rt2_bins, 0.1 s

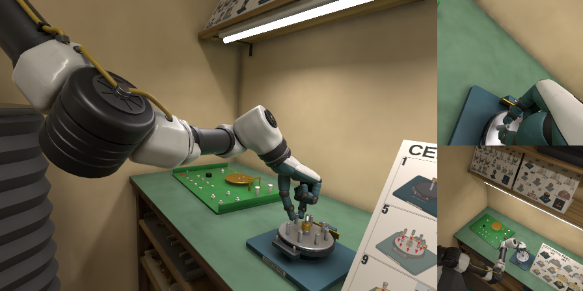R 383 -612 75, -14 -14 -98, 71 -70 0, 1, tips 15 35 125, 16 56 126, 7 45 65, -10 42 58, -22 41 52. Base. Camera -162 -671 323, 88 43 -19, 44 -90 4

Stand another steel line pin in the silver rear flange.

0 128 128 128 128 128 128 232 128 127 128 128 129 128 128 127 130 128 128 130 128 128 130 128 128 128
